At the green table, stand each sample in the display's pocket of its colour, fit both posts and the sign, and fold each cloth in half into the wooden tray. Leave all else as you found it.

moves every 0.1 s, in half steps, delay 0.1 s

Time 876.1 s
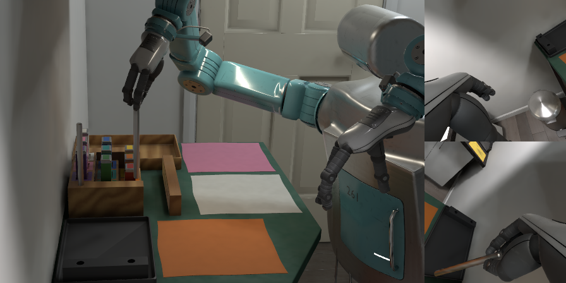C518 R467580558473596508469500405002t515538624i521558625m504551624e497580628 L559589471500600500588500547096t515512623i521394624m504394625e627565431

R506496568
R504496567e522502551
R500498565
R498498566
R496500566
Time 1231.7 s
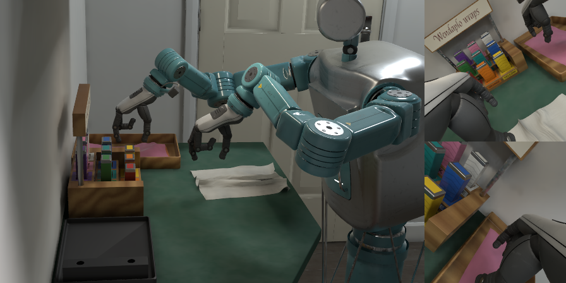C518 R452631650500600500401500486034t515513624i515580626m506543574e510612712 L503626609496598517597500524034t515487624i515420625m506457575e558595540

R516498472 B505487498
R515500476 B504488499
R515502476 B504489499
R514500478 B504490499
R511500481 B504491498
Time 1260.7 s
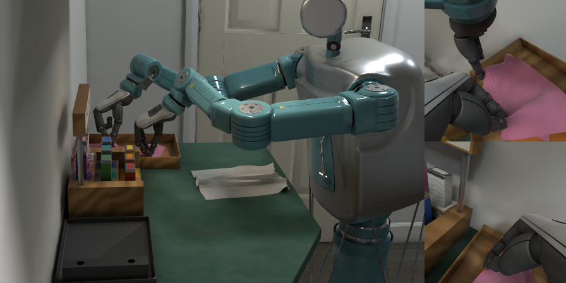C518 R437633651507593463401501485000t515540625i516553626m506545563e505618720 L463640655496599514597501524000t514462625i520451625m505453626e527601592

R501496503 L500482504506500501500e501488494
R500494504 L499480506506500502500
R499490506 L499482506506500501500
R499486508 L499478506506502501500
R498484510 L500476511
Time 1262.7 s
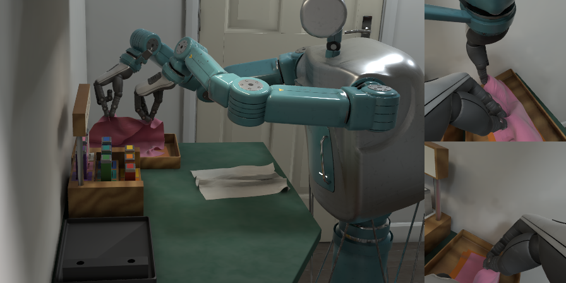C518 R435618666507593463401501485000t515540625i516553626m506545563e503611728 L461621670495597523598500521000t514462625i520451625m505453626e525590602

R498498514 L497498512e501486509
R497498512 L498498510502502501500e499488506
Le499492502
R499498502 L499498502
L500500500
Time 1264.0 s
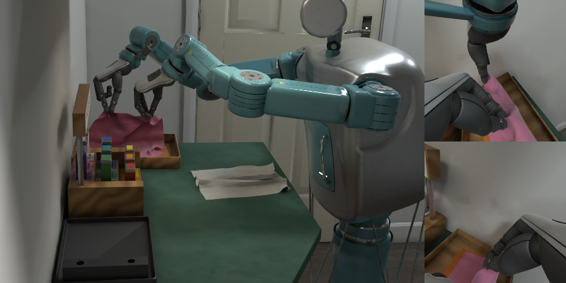C518 R434616670507593463401501485000t515540625i516553626m506545563e503610730 L460619673495597524598500520000t514462625i520451625m505453626e526586604

R494484498 L500484500e502478501
R494484498499502502500 L501484498e503480499
R493482497498502504500 L500482496e503478499
R493482495 L500482496e506476496
R494482493 L501482494e503480497
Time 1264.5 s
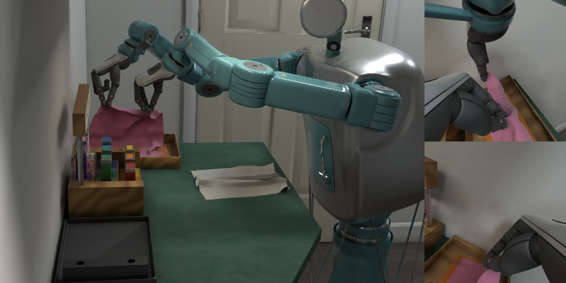C518 R432612669504593463401499486000t515540625i516553626m506545563e502607729 L460615673495597524598500520000t514462625i520451625m505453626e526581604

R497480492499500502500 L501482492e502486496
R495482491499502502500 L501482492e502486494
R495480491501502503500 L501480492e504480495
R496478489500500504500 L502480490e505480493
R496480489 L503480488
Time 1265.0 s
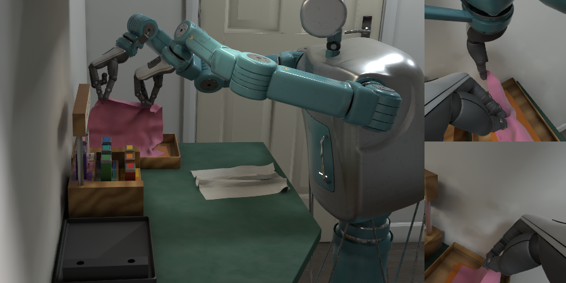C518 R431606667502593463401497487000t515540625i516553626m506545563e502603726 L461610671495597524598500520000t514462625i520451625m505453626e527576603

R497482488499502502500 L501482487
R497480488499502502500 L501480487
R497478486 L503478488
R497480486499500502500 L503480488
R497480486499502502500 L502482486
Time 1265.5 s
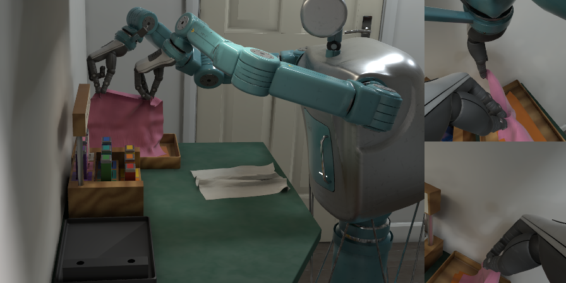C518 R430601663501593462401495487000t515540625i516553626m506545563e501599723 L461604668495597524598501520000t514462625i520451625m505453626e528573601

R497480486501502503500 L502480486
R500480485500500504500 L502480486e507482490
R500480485 L502480486e509478489
R500482485499502502500 L503482484
R498482484499502502500 L503482484
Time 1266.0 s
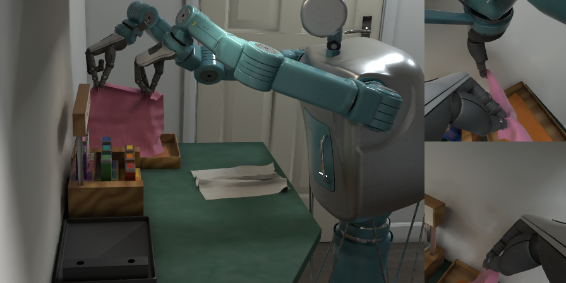C518 R429596659498592462401493488000t515540625i516553626m506545563e501595719 L462599664495597524598501520000t514462625i520451625m505453626e530569598

R500482485 L502484486
R500484485499500502500 L502484486
R500484485500502504500 L504484485
R500484485 L504484485
R502484486 L502484486
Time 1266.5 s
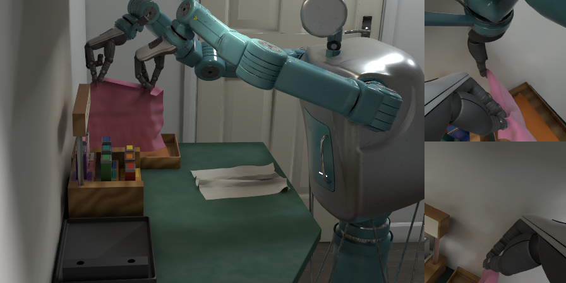C518 R429592655495592462401491490000t515540625i516553626m506545563e502591716 L463595659495597524598500520000t514462625i520451625m505453626e531567595

R502484486499500502500 L502484486
R501486487 L502486486
R501488487499502502500 L503488488
R502488486498502504500 L503488488
R502488486 L503488488
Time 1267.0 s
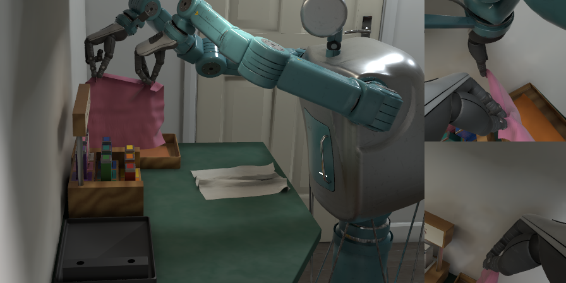C518 R429588652494592461401489491000t515540625i516553626m506545563e502588712 L463591656495597524598500520000t514462625i520451625m505453626e532565592

R501488487 L501488487
R500490489501500503500 L501490487
R502492490 L503492488
R502492490499502502500 L502494490
R502492490499502502500 L501494492
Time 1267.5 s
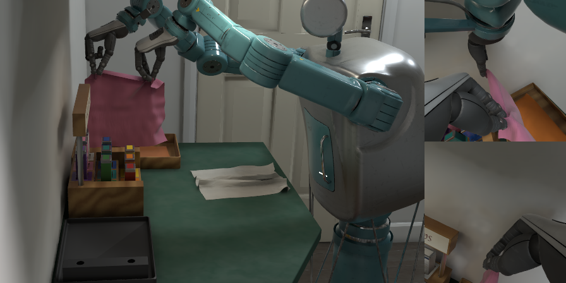C518 R430585648492592461401487491000t515540625i516553626m506545563e503586710 L464588653495597524598500520000t514462625i520451625m505453626e533565590

R501494492498500504500 L501494492
R501496494 L501494492
R500498496
hold
hold
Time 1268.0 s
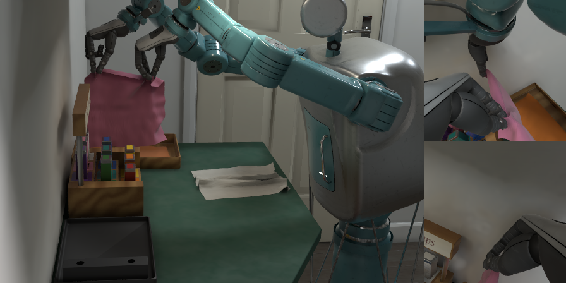C518 R430584646490591461401486491000t515540625i516553626m506545563e503585709 L464587651495597524598500520000t514462625i520451625m505453626e533564589

hold
hold
hold
hold
hold
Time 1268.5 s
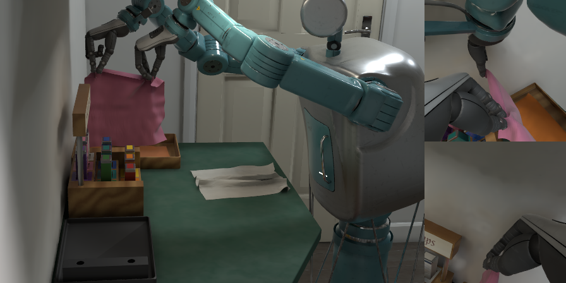C518 R430584646490591461401485491000t515540625i516553626m506545563e503585709 L464587651495597524598500520000t514462625i520451625m505453626e533564589

hold
hold
R502502496 L501504494
R501504492 L501506487
R501506487 L502508486
R501506487501500498500 L501508487
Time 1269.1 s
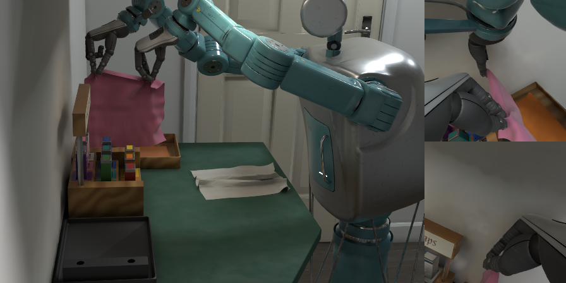C518 R430584645490591461401486491000t515540625i516553626m506545563e503585708 L464588649495597524598500520000t514462625i520451625m505453626e534565588

R503506488 L498508488
R502508490 L500510489
R501510492 L500510489
R501510492 L499510491
R501510492501500498500 L499510491
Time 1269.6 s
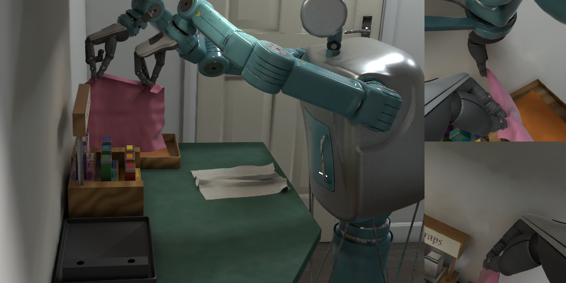C518 R431586643491592461401486491000t515540625i516553626m506545563e504586706 L464590646495597524598500520000t514462625i520451625m505453626e534566584

R501510492 L499512491
R501510494 L499512491
R502510494 L499512493
R502510494501498498500 L499512493
R502512496 L501512494
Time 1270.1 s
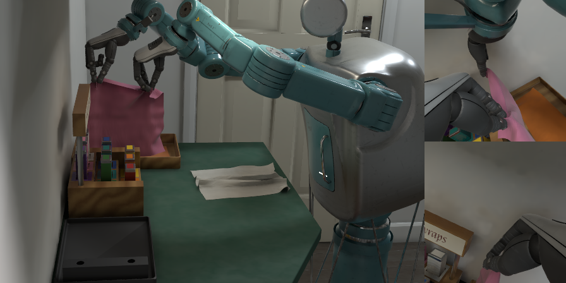C518 R432589641492592461401487491000t515540625i516553626m506545563e504587705 L463593644495597524598500520000t514462625i520451625m505453626e534568582

R500510496 L502512496
R499510497 L501512498
R501510498 L499510497
R500512500 L499510497e502498496
R500512500499500497500 L500510500
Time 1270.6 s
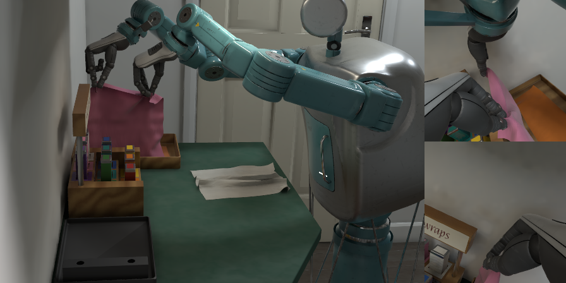C518 R432592640493592462401488490000t515540625i516553626m506545563e504589705 L463596643495597524598500520000t514462625i520451625m505453626e534570580

R500510500 L502510501
R500508500e499498508 L501510503
R498508504e498500510 L499510502
R498508506501498498500 L498508504
R499510506 L499508506
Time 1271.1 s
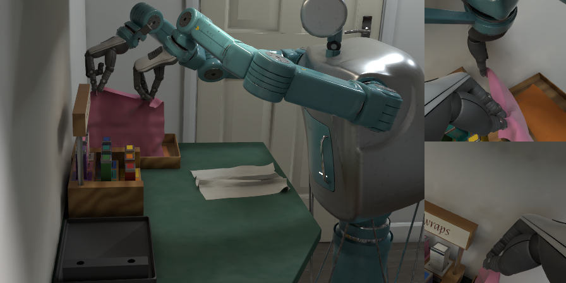C518 R432595640494592461401489490000t515540625i516553626m506545563e504590707 L464599644495597524598500520000t514462625i520451625m505453626e534570580

R499508508 L499508508
R498506510 L499508508
R498506510 L499508508
R498508510501500498500 L500506511
R497508512 L498506514
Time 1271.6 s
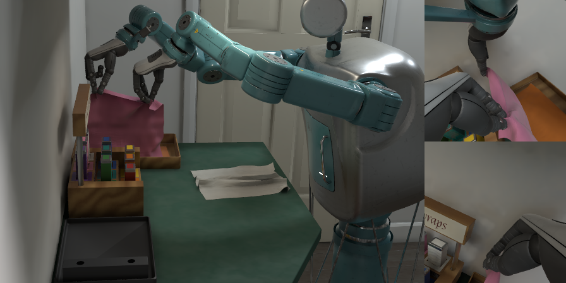C518 R431597643495592462401490489000t515540625i516553626m506545563e503592708 L463601646495597524598500520000t514462625i520451625m505453626e533571581

R498506514 L498506514
R497504516 L498506514
R497504516 L497504516
R497506516501498498500 L498506519
R496508520 L498506521
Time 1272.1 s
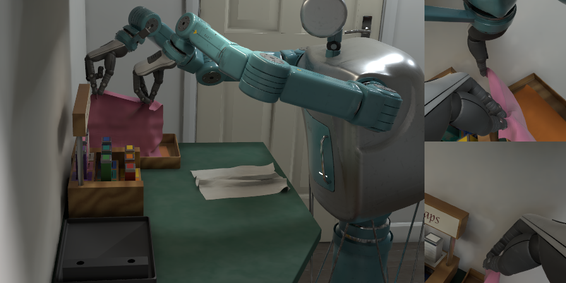C518 R431598646496592462401491489000t515540625i516553626m506545563e502594711 L463603650495597524598500520000t514462625i520451625m505453626e532572584

R497506523 L496506520
R498506521 L497506523
R497506523501500498500 L497508523
R497508523 L496508524
R497508523 L496510524
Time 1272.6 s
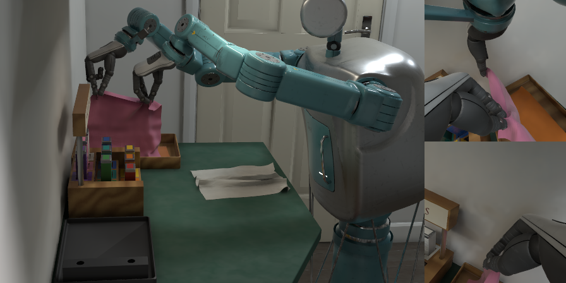C518 R430600652497593462401492489000t515540625i516553626m506545563e502596715 L462604656495597524598500520000t514462625i520451625m505453626e530572589

R496510524 L498510525
R496512524499500497500 L496510524
R496510524 L496510524
R496510524 L496512524
R496512524 L498512525
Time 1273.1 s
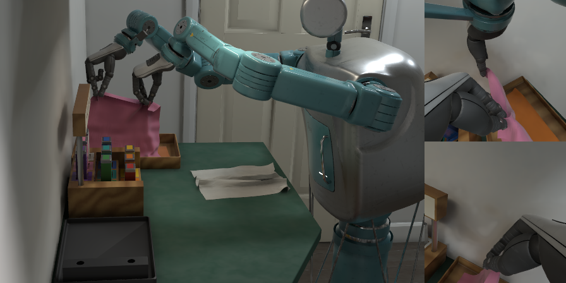C518 R429603659498592462401493489000t515540625i516553626m506545563e502598720 L461607662495597524598500520000t514462625i520451625m505453626e529574595

R494512524 L496512524
R494512524501498498500 L496512524e496500524
R497512523 L496512524e499496522
R497514523 L496510524e499498522
R497512523 L497512523e497506523
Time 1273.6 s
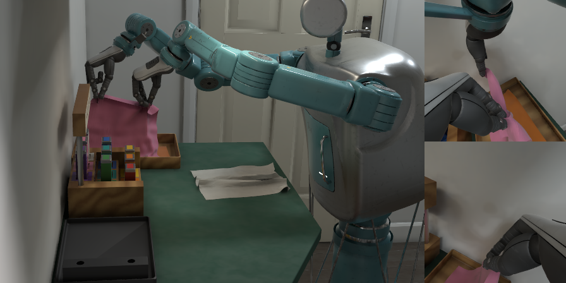C518 R428606665499593462401494488000t515540625i516553626m506545563e502601724 L460610669495597524598500520000t514462625i520451625m505453626e528574601

R497512523 L497512523
R497510523501500498500 L498512521
R497512518 L498512521
R498506510
L500502504
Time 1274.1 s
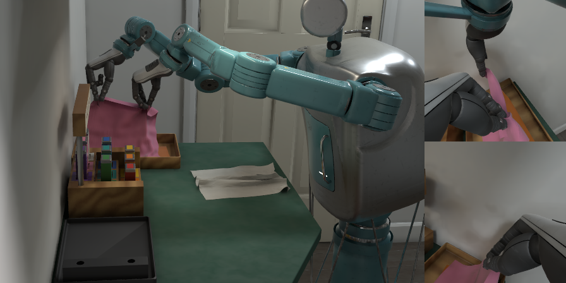C518 R427609670500593463401495488000t515540625i516553626m506545563e502603728 L459614675495597524598500520000t514462625i520451625m505453626e527576607

hold
hold
hold
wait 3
R498506504 L499504502
R499510506 L499510506
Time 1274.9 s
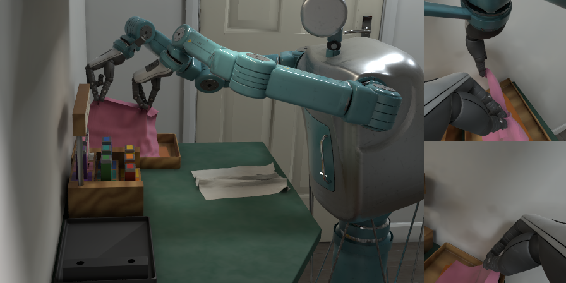C518 R427609671500593462401495488000t515540625i516553626m506545563e502604728 L459614675495597524598500520000t514462625i520451625m505453626e527576607

R499514508 L499512508
R499514508 L499512508
R499514508 L499514508
R499514508 L499514508
R499514508 L499514508
